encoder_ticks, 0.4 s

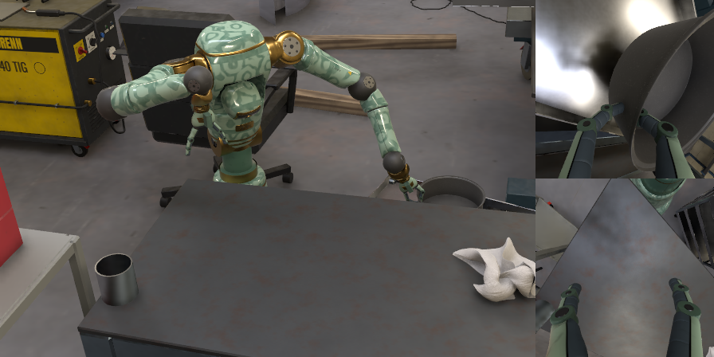R joints 110 61 -82 107 -76 108 139, 370 -231 1064, 0 0 -100, 0 100 0, 83, tips 0 -50 96, 0 49 97. L joints 33 58 -79 61 -146 37 109, 307 472 611, 18 43 -88, 35 81 47, 0, tips 0 6 96, 0 -4 96. Torso joints 348. Camera 1826 -772 1898, -77 37 -52, 47 88 -7
3300,2745,1114,3268,1178,3272,3625,83,0,-50,96,0,49,97,2421,2705,1146,2742,383,2473,3291,0,0,6,96,0,-4,96,348

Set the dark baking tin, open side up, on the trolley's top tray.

3269,2745,1194,3281,1175,3313,3643,83,0,-49,96,0,49,97,2361,2724,1267,2794,338,2512,3274,0,0,-22,72,0,30,57,305
